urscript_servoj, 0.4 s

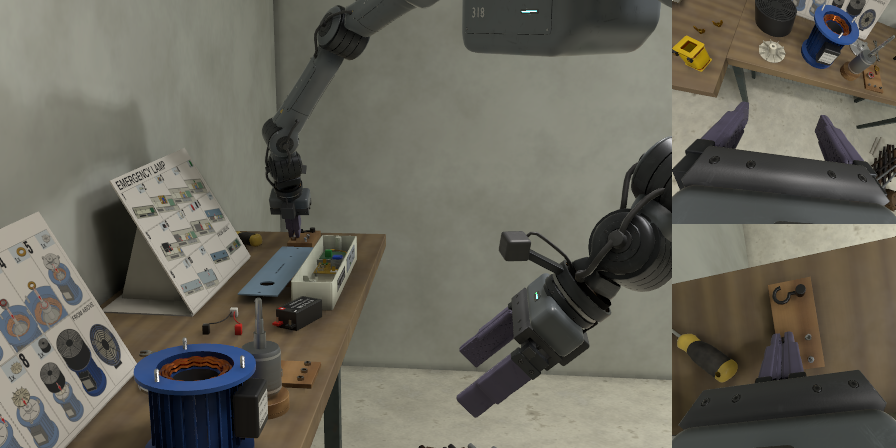R joints 24 71 -91 50 -37 -6 25, 125 -790 857, -26 -39 -88, -83 56 0, 5. L joints -8 66 -9 85 -41 15 -134, 466 464 1012, 54 -48 -69, -58 -81 11, 94. Torso joints 629. Base. Camera 974 1170 1383, -43 -87 -23, -90 45 -2
servoj([0.4252, 1.2416, -1.5842, 0.8775, -0.6423, -0.1111, 0.4289]) # right
rq_move(241) # right
servoj([-0.1463, 1.1439, -0.1658, 1.4848, -0.7133, 0.2533, -2.3421]) # left
rq_move(0) # left
set_torso([0.629])
set_base([0.000, 0.000, 0.0000])

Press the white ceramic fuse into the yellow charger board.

servoj([0.4588, 1.3945, -1.5530, 1.0977, -0.7033, -0.1812, 0.4495]) # right
rq_move(255) # right
